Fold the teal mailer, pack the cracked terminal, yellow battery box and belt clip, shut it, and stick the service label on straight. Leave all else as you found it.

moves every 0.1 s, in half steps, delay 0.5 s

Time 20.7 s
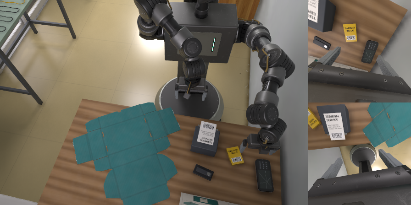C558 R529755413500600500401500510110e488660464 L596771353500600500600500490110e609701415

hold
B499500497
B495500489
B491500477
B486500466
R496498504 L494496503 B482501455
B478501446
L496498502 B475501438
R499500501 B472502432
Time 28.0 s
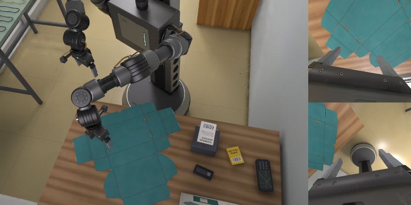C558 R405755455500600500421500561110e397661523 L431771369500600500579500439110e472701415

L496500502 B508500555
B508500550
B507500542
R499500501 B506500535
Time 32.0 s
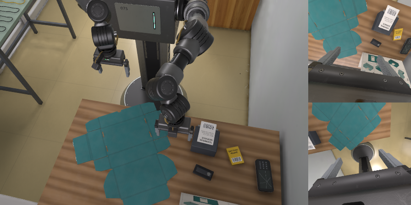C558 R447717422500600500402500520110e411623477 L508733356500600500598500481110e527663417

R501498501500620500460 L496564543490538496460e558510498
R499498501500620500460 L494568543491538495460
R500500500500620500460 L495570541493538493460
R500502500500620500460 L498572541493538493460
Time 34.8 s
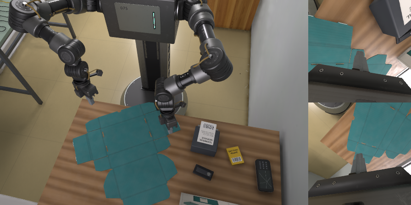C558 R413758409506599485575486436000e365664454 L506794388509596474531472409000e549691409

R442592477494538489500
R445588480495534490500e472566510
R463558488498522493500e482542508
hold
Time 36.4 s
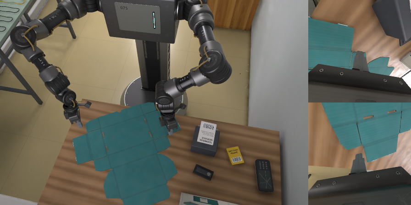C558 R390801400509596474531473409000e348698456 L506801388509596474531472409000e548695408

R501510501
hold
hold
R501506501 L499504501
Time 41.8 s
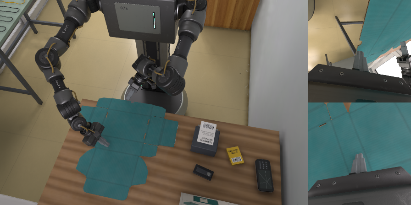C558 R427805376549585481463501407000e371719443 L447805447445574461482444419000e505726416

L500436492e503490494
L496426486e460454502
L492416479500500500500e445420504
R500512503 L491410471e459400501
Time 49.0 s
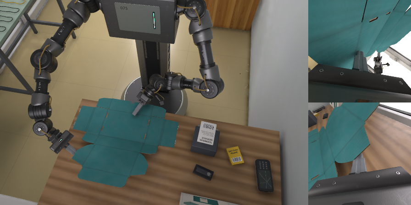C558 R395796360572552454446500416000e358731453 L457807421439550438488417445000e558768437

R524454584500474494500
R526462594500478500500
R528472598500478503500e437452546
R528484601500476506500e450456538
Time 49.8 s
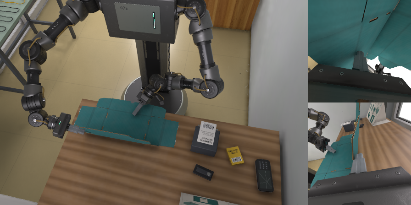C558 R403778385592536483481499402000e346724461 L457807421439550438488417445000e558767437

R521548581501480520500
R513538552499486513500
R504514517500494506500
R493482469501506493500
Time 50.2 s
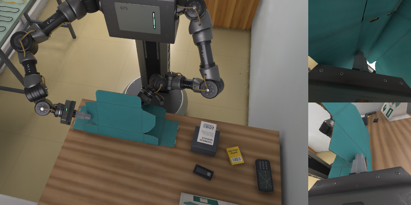C558 R409778405591542497497499400000e337716468 L457807421439549438488417445000e558768437

R484458429502516483500 L500512497
R478452405502520477500
R473462395500522479500
R472480391499524483500
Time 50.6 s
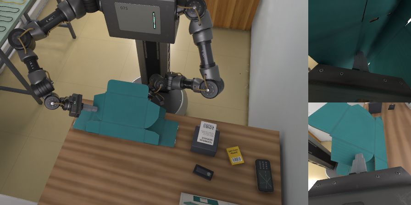C558 R412786419585552506508499400000e335713470 L457807421439549438488417446000e558768437

R472496391499524489500
R477508403500522492500
R480516420500518494500
R484520434500516497500
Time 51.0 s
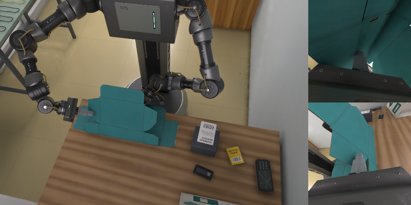C558 R408778403591541497496500400000e337716468 L457807421439550438488417445000e558767437

R486522441499514499500
R486524447499514501500
R479526451500512503500 L500508497501500501500
R448520474500510503500 L497488492508500500500
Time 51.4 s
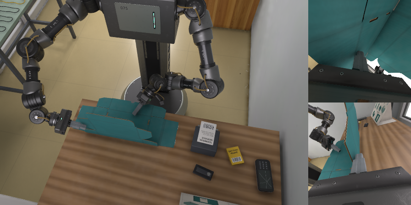C558 R404778387592535485484500401000e343721463 L457807421439550438488417445000e558768437

R421514504 L492468488517500496500
R432504530499504504500 L488466486521500495500e505418435
R471498547496502507500 L491480489519500493500e502412435
R497494554495502512500 L494492489519500493500e497422446
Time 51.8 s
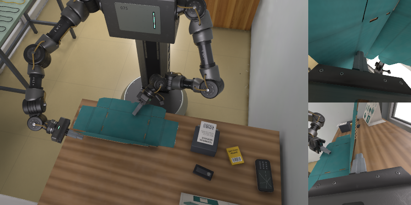C558 R401782376591535477475500403000e351727458 L457807421439550438488417445000e558768437

R504496558494502513500 L499496486519500493500e495438461
R509494562492502515500 L499498483522498490500e481452467
R511494569492504515500 L500500482525498490500e470458470
R515494576492504517500 L499500480528498490500e462456471
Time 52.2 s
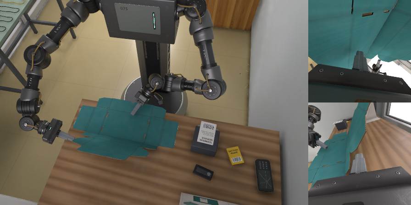C558 R389784377589537473472499404000e350728458 L455803419440558444486424437000e559760430

R519494590491504519500 L499502477533498487500e455452470
R526492599488502522500 L495500476536498484500e449448467
R535498604489502525500 L495498476539496484500e450448471
R548504600487504526500 L493496478539496484500e455450475
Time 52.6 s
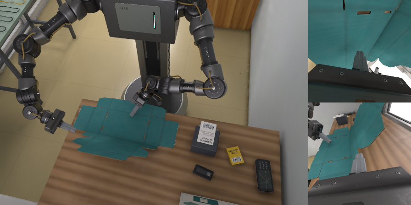C558 R391783389585543470470492405000e337722471 L454802417444567452483433427000e558748422

R561514590487504526500 L493496478539496484500
R571522580489504525500 L493498478537498485500
R579530568489504525500 L493498478539498487500
R582536561489504525500 L493502478536498487500
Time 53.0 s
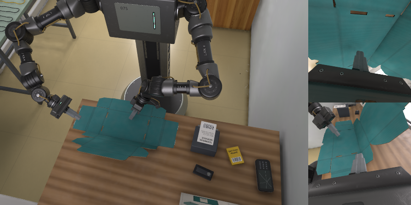C558 R394782406577552464469481407000e326717486 L454802412450580467479452415000e550739416

R585536558489504525500 L492516482532498488500
R587536559489504525500 L494532486524498492500
R585536558489504525500 L498540493514498496500
R586536557489504525500 L500536497
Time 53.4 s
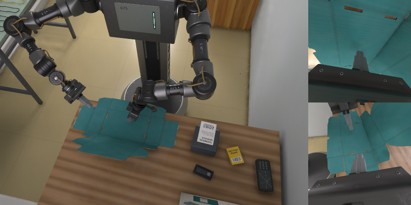C558 R406785423566562457471468410000e321716495 L452802408459591488478478405000e542731412

R586536557489506525500 L501522499500500500500
R581534554487506523500
R559534540492504517500e563618508
R537530525495502512500e543604542
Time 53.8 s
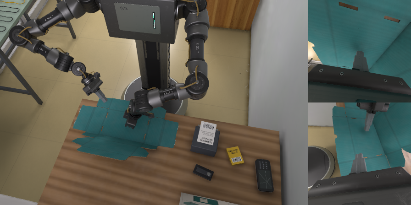C558 R423792435554568450475456414000e326724489 L451806405466594506479499402000e534729411

R526528513496502507500e538604575
R525528514496502507500e547626618
R516540509497502506500
R504562504
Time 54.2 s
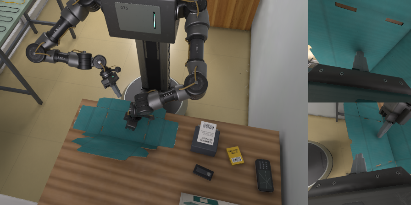C558 R441800447540572443480446418000e342750481 L451808405466594507479500402000e533731412

R496562496
R495538493
hold
hold
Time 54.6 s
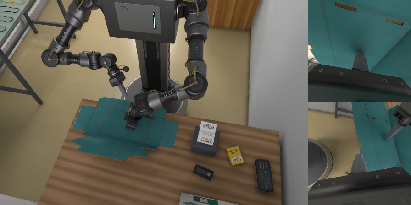C558 R446805450537572442482444419000e348765492 L451808405466594507479500402000e533731412

hold
R498500479499502501500
R497498465
R497488468500502500500
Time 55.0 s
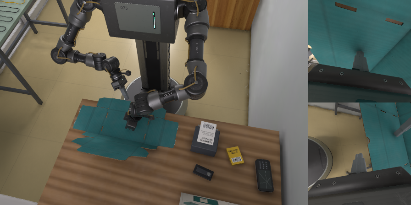C558 R446814450536573441483443420000e353776507 L451808405466594507479500402000e533731412

R498476485
R500466494
R500458492
R501454484
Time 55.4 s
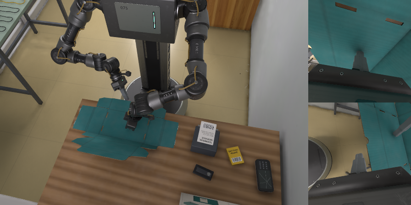C558 R446814448535572440482442420000e353776507 L451808405466594507479500402000e533731412

R499450477
R494452468e504362337
R490460461e518358355
R489468455e521374390 L500512503
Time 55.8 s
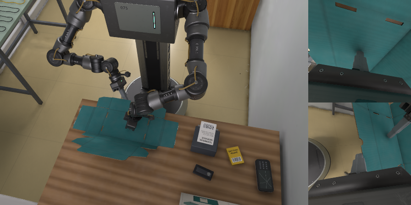C558 R445809445534572440482443420000e351771498 L451808405466594507479500402000e533731412

R486472450e516394423
R486480444e504428460
R486488441
R486498441
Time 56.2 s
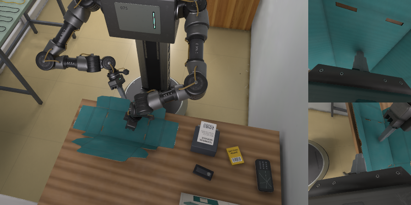C558 R445800441535572440481442420000e349753474 L451808404466594507479499402000e533731412

R486504441
R486514444
R487520448
R491516465
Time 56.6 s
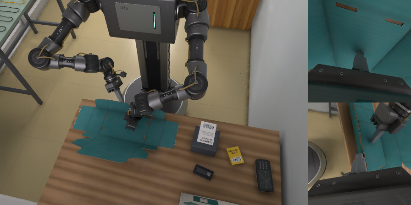C558 R442795431535572440482443420000e352731459 L451808404466594507479499402000e533731412

R495504488
R504488520
R511474548e512480481
R515474567e521478473
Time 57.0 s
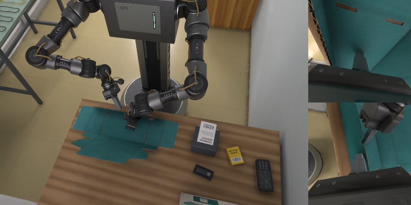C558 R440796422535573441482443420000e350731460 L451808404466594507479499402000e533731412

R515484573e530484470
R505508575e505534510
R491528573
R456542563501502501500
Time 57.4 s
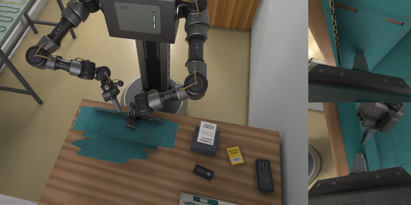C558 R440795424535572440482443420000e350731460 L451808404466594507479499402000e533731412

R425540548502504504500
R398534529500506508500
R389526516499506510500
R386524510500506508500
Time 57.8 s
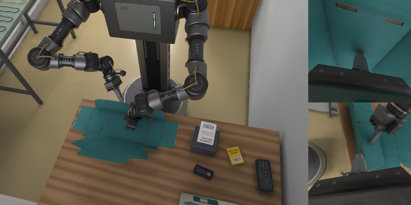C558 R442794436535572440482443420000e353731457 L451808404465594507479499402000e533731412

R393522508500506508500 L500512503501500499500
R428516505
R470506500
hold
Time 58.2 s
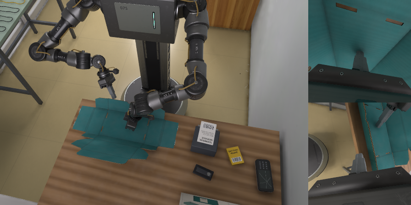C558 R427802445530574440482443420000e338751489 L451808404466594507479499402000e533731412

hold
hold
R494496468507500498500
R487492440514498496500
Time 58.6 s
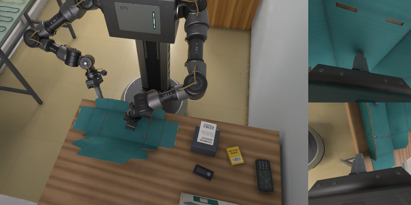C558 R410806447525576440482443420000e328747509 L451808404466594507479499402000e532731412

R484484429524500495500
R489484444534500493500
R493480454539500492500
R499482456541500494500e528440407
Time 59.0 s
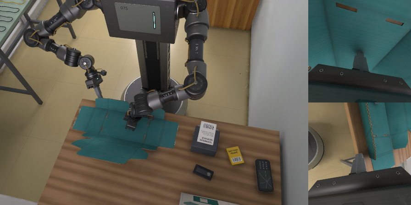C558 R410806447525576440482443420000e327746510 L451808404466594507479500402000e532731412

R508482456542502492500
R518482457542502492500
R528482460542500492500
R538484461539500492500
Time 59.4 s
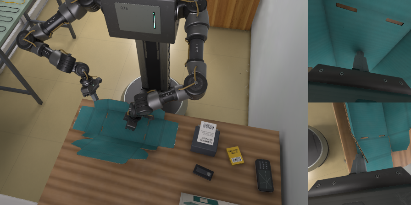C558 R408802434530585456480460410000e329733488 L451808404466594507479500402000e532731412

R553488465534500493500
R568494472528500496500
R579502488524500495500
R581512503522500496500
